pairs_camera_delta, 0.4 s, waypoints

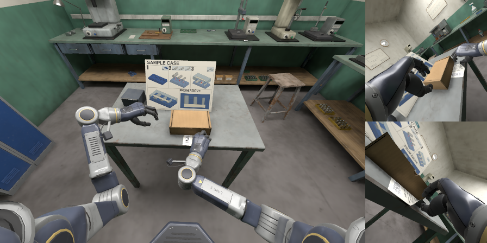R 104 95 686, 45 -1 89, 8 -100 -5, 17, tips 14 32 124, 23 64 126, 6 64 125, -10 41 66, -21 39 59. L -140 -4 611, 50 36 78, -72 68 15, 30, tips 15 -25 124, 24 -69 125, 6 -69 125, -10 -41 66, -21 -39 59. Base. Camera 594, 0 -69 -73

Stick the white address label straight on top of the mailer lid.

R: position x=-4 y=+4 z=+2 rotation rx=-2.3 ry=-0.7 rz=+0.0 grip=-2 thumb thumb_x=+1 thumb_y=-3 thumb_z=+1 index index_x=+0 index_y=-6 index_z=+0 middle middle_x=+0 middle_y=-5 middle_z=+0 ring ring_x=+0 ring_y=+0 ring_z=+0 little little_x=+0 little_y=+1 little_z=+0 | L: position x=-1 y=+1 z=+1 grip=-1 thumb thumb_x=+0 thumb_y=+0 thumb_z=+0 index index_x=-1 index_y=+0 index_z=+0 middle middle_x=+0 middle_y=+0 middle_z=+0 ring ring_x=+0 ring_y=+0 ring_z=+0 little little_x=+0 little_y=+0 little_z=+0 | base forward=+0 left=+0 turn_left=+0.0
